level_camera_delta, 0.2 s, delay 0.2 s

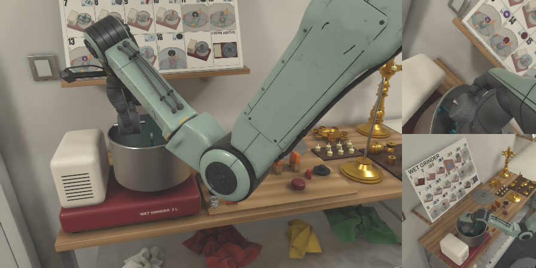R -198 302 726, 12 99 6, -20 -3 98, 51, tips 20 20 149, 30 91 150, 8 91 150, -13 51 67. Base. Camera 562, -1 43 90, 100 3 0

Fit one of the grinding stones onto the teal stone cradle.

R500510500500501499486t503532493i498484497m499484496r500500500 B500500500
